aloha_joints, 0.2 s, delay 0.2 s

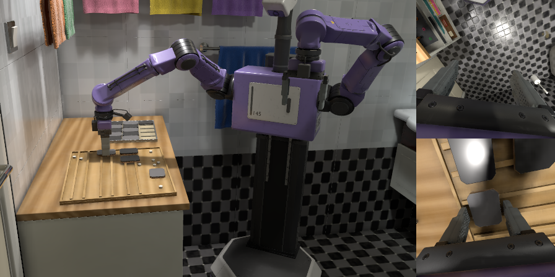R joints 125 4 -53 90 67 -69 4, 440 -560 34, 0 0 -100, 81 59 0, 62. L joints 152 28 49 84 0 -116 77, 486 172 318, 0 0 -100, 0 100 0, 94. Torso joints 653. Base. Camera 1651 367 597, -87 -36 -33, -39 92 3
[2.656, 0.482, 0.848, 1.463, 0.004, -2.030, 1.337, 1.00, 2.183, 0.068, -0.931, 1.570, 1.164, -1.202, 0.063, 0.66, 0.653, 0.000, 0.000, 0.000]

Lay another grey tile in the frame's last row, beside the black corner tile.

[2.656, 0.482, 0.848, 1.463, 0.004, -2.030, 1.337, 1.00, 2.180, 0.070, -0.928, 1.569, 1.165, -1.197, 0.064, 0.58, 0.653, 0.000, 0.000, 0.000]
